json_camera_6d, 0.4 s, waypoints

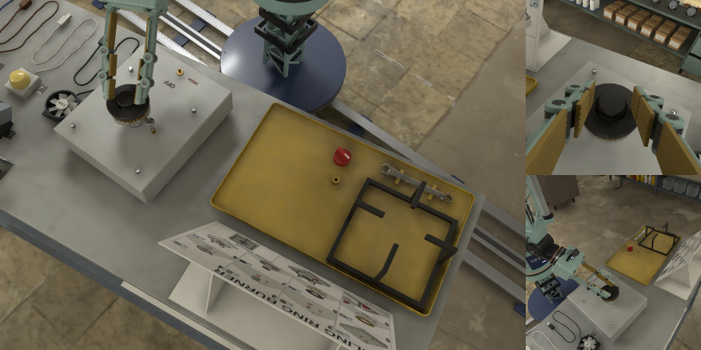R -283 -176 1034, -15 97 20, -98 -17 6, 53. Camera 1833, 2 -43 -90
{"arm": {"position": [-0.283, -0.176, 1.034], "rotation": [-0.094, 0.187, -0.978, -0.984, -0.165, 0.063], "gripper": 0.053}}

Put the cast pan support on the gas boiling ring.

{"arm": {"position": [-0.257, -0.183, 1.008], "rotation": [-0.090, 0.185, -0.979, -0.986, -0.158, 0.061], "gripper": 0.091}}
